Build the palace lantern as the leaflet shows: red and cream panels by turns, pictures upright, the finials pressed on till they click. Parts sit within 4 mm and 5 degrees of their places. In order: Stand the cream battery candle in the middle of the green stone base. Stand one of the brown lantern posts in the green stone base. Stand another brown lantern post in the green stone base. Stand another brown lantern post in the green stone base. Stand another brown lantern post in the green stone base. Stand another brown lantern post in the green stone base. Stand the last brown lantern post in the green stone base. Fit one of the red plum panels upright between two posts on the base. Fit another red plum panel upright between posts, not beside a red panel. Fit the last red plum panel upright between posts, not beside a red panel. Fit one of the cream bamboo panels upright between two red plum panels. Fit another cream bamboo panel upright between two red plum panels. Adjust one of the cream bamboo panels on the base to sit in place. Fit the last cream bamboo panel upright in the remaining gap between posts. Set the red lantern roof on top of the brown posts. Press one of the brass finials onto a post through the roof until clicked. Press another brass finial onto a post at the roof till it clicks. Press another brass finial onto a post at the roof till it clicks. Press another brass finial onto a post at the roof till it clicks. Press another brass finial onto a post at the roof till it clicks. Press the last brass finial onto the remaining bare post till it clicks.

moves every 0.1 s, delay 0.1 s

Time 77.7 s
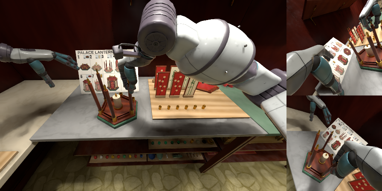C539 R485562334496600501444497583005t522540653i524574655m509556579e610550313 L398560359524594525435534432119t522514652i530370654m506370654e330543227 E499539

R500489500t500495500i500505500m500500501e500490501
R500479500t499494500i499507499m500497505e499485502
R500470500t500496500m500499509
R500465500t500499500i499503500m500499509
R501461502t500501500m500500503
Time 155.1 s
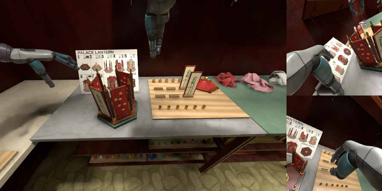C539 R514528350502600506526494596019t521538653i534577654m509578654e618489295 L398560359524594525435534432119t522514652i530370654m506370654e330543227 E499539

R551505519500493500500e541526477
R551506518500493500500e539536480
R551508520501493500500
R552510521500494500500
R551511519500494500500
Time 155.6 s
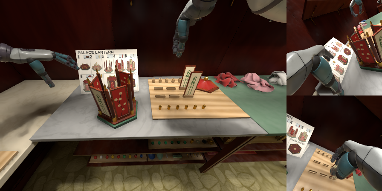C539 R542531361501600507513493599019t521538653i534577654m509578654e640507283 L398560359524594525435534432119t522514652i530370654m506370654e330543227 E499539

R549514518501494500500e527522473
R548519518501494500500e524521474
R545523517501494500500e521522476
R538531514500495500500e518520478
R530536511500496501500
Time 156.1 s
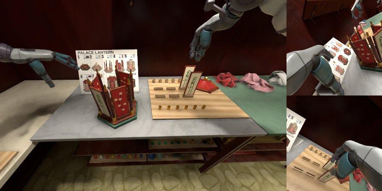C539 R568540371500600507502493600019t521538653i534577654m509578654e653519270 L398560359524594525435534432119t522514652i530370654m506370654e330543227 E499539

R517532507
R506524503
R501512500
hold
R499500500
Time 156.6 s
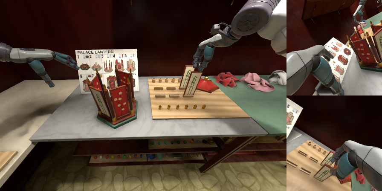C539 R577554374499600507498493600019t521538653i534577654m509578654e658526264 L398560359524594525435534432119t522514652i530370654m506370654e330543227 E499539

hold
hold
hold
R500506500
R500513500
R500520500
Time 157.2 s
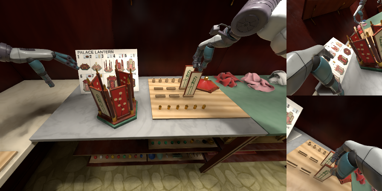C539 R576555374499600507498493600019t521538653i534577654m509578654e658526264 L398560359524594525435534432119t522514652i530370654m506370654e330543227 E499539

R500525500e502505497
R500528500
R500526500i500499500m500498500
R500521500t500503500i500496500m500495500
R501514500
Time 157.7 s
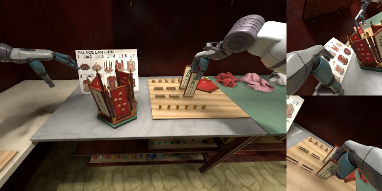C539 R576568374499600507498493600019t521538653i534577654m509578654e659530263 L398560359524594525435534432119t522514652i530370654m506370654e330543227 E499539

R500507500t500503501i500495500m500495500
R500503500t500503501i500495500m500495500
R500500500500499499500t500503500i500495500m500495500
R500500500t500505500i500495500m500495500
Rt500506500i500495500m500495500
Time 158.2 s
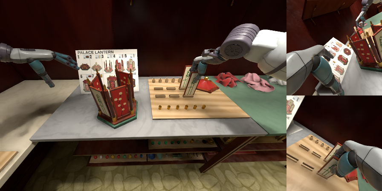C539 R577572374500600507498493600007t521543653i534570655m509570655e659532263 L398560359524594525435534432119t522514652i530370654m506370654e330543227 E499539

Rt500502499i499499499m499499499
Rt501506497i499498498m499498498
R500501500t501511496i499496498m499496497
Rt502512496m500495497
hold
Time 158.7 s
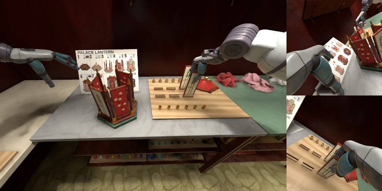C539 R576572374500600507497493600003t521544653i534568654m509568654e659532263 L398560359524594525435534432119t522514652i530370654m506370654e330543227 E499539

R500498500t501511497i499495498
R500490500m499495498
R500480500
R499470500e498489502
R495464500e496485504
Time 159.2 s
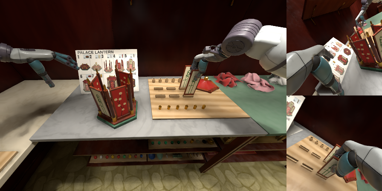C539 R576568374500600507497493600002t521545653i534568654m509568654e659531263 L398560359524594525435534432119t522514652i530370654m506370654e330543227 E499539

R484460500500499500500e491482512
R472462501500497500500
R461464504500496500500
R455472504500495500500
R452478504500494500500e476483529
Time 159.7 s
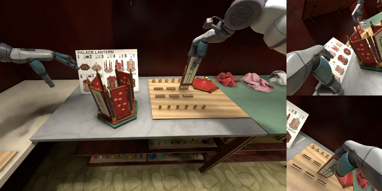C539 R566548375499600507494493600002t521545653i534568654m509568654e653522271 L398560359524594525435534432119t522514652i530370654m506370654e330543227 E499539

R451482504500494500500e475482528
R450484504500494500500e473486529
R450486505501494500500e472487528
R450489507501493500500e470489528
R449489508500492500500e469489527
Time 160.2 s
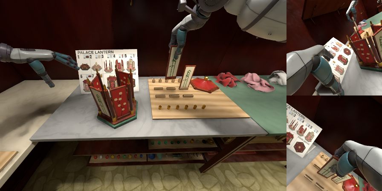C539 R539539378499600507483493598002t521545653i534568654m509568654e639514287 L398560359523594525435534432119t522514652i530370654m506370654e330543227 E499539

R449493507500492500500e468491526
R448494506501493501500e468491524
R448496505501494501500e466493524
R448496504500494500500e465494523
R448498502500494500500e463494522
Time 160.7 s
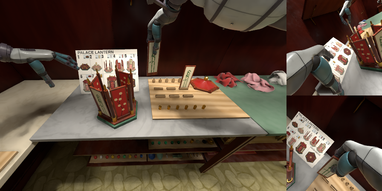C539 R511534381498600507470493595002t521545653i534568654m509568654e621509301 L398560359523594525435534432119t522514652i530370654m506370654e330543227 E499539

R447498502501495500500e464493519
R448499501501495501500e463494518
R448500500500495501500e460496518
R448502498500495500500e461497516
R448504496501495500500e462498514
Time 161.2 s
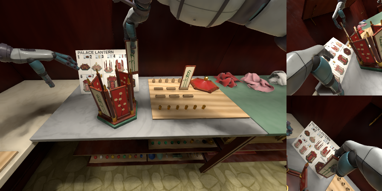C539 R482534382498600506460493591002t521545653i534568654m509568654e599505312 L398560359523594525435534432119t522514652i530370654m506370654e330543227 E499539

R449508493501495501500e465500512
R452515489501495501500e469505511
R461523482501495500500e477508509
R471531477500496500500e486511507
R483536475500498501500e497514505
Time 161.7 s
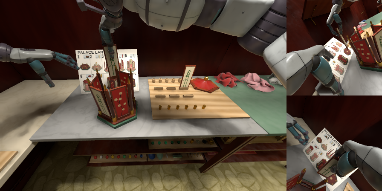C539 R456540377498600507452493587002t521545653i534568654m509568654e581506319 L398560359524594525435534432119t522514652i530370654m506370654e330543227 E499539

R493536476500499501500e504514503
R499530483500499500500
R501522491
R501511497
hold
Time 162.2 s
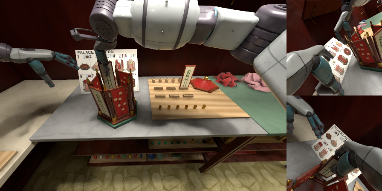C539 R452557367497600507449492586002t521545653i534568654m509568654e581512321 L398560359524594525435534432119t522514652i530370654m506370654e330543227 E499539

hold
hold
R502501497
R504502494
R505502492
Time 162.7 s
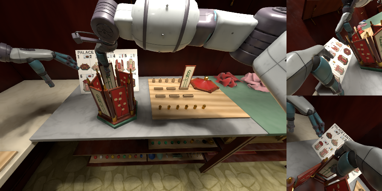C539 R452558366497600507449493586002t521545653i534568654m509568654e582513321 L398560359524594525435534432119t522514652i530370654m506370654e330543227 E499539

R504502492
R502503495
R501504499
R500506500
R500508500
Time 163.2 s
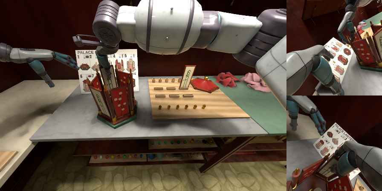C539 R454560363497600507449493586002t521545653i534568654m509568654e584514320 L398560359524594525435534432119t522514652i530370654m506370654e330543227 E499539

R500507500e500500500
R500506500
R500506500
R500507500
hold
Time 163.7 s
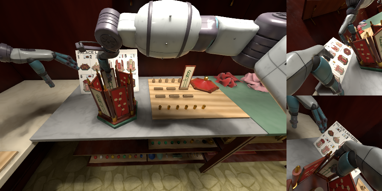C539 R454564363497600507449493586002t521545653i534568654m509568654e584515321 L398560359524594525435534432119t522514652i530370654m506370654e330543227 E499539

hold
hold
R500504501499500500500
R499508502t500508498i499496499m500496499
R499509503498500500500t500503499i500499499m500499499
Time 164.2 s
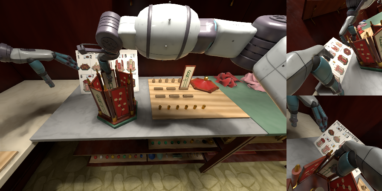C539 R454566363497600506449494586002t521545653i534568654m509568654e584516321 L398560359524594525435534432119t522514652i530370654m506370654e330543227 E499539

R499506502t500499500i500501500m500501500
R500503501
Rt500499500i500501500m500501500
R500500500t500499500i500501500m500501500
R500498500i500501500
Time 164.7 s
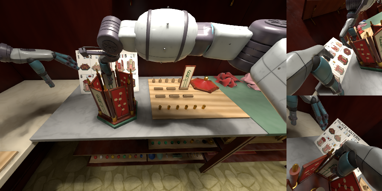C539 R453568364497600504449495586006t521543653i534569654m509570654e583518322 L398560359524594525435534432119t522514652i530370654m506370654e330543227 E499539

R500490500t500496500i500505500m500505500
R500480500t500495500i500507500m500507500e498486498 Le500501500
R500470500t501496500
R500466499500501499500m500504500
R500465499500503499500
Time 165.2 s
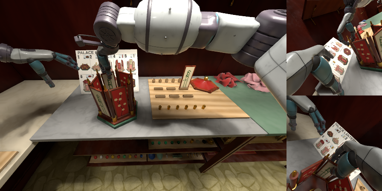C539 R454559364497600505450495586018t521538653i534576654m509577654e583514321 L398560359524594525435534432119t522514652i530370654m506370654e330544227 E499539

R499465498500505500500i499501500e494477495
R499467495500511500500
R500470490501516500500
R500473486501518500500
R499475482501518499500
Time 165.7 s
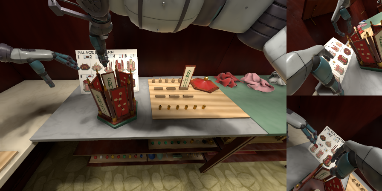C539 R454541361498600506467494594019t522538653i533578654m509578654e579502318 L398560359524594525435534432119t522514652i530370654m506370654e330544227 E499539

R499479477500519499500e482470491
R499482471500519499500
R499488466500519499500
R500495463500518499500
R500504463500518499500e479483494
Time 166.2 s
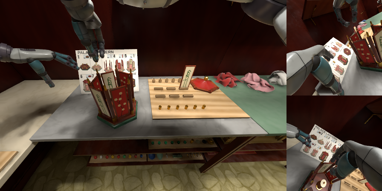C539 R453531346500600507501493600019t522538653i533578654m509578654e570488314 L398560359524594525435534432119t522514652i530370654m506370654e330544227 E499539

R500512465500519499500e476486495
R499518471500519499500e475492498
R499524476500519499500
R500527482500518499500
R500528487500516499500e477505503
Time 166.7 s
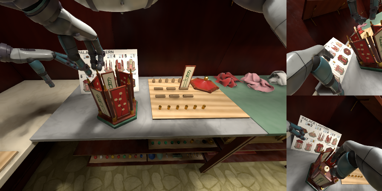C539 R454539330502600508535492593019t522538653i533578654m509578654e558483312 L398560359524594525435534432119t522514652i530370654m506370654e330544227 E499539

R499526493499512499500e482498499
R500522497499507499500e488490494
R500512498500503500500e494491495
R500504499500501500500e498496498
hold
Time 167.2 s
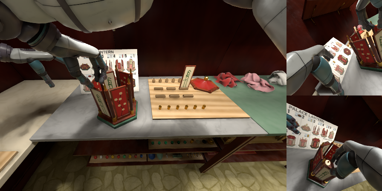C539 R454550327503600507549492587019t522538653i533578654m509578654e551481312 L398560359524594525435534432119t522514652i530370654m506370654e330544227 E499539

hold
R500500500
hold
R500503499
R499509499
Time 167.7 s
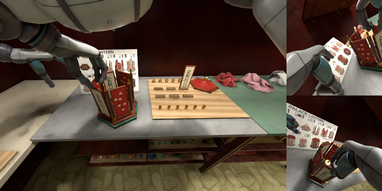C539 R454550327504600507549492587019t522538653i533578654m509578654e550481311 L398560359524594525435534432119t522514652i530370654m506370654e330544227 E499539

R497517498
R497523498
R498526498
R499527499
R500524500t500503500i500498500m500497500e496509504
